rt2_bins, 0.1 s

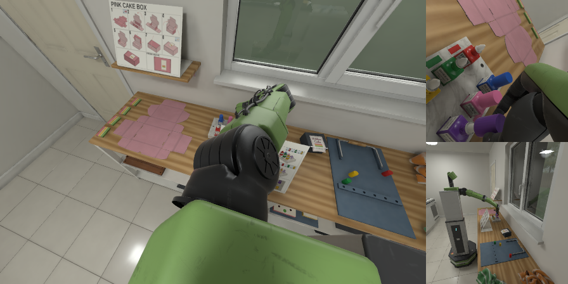R 102 -746 893, 1 -32 -95, 98 17 -5, 10, tips 16 30 124, 15 65 125, 7 45 63, -10 43 56. Base. Head -72 56. Camera 72 -68 1563, 17 -53 -83, -95 -31 0

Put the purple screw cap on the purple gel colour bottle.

0 128 128 125 128 128 124 255 128 128 128 128 128 128 128 128 128 128 128 128 128 128 128 128 128
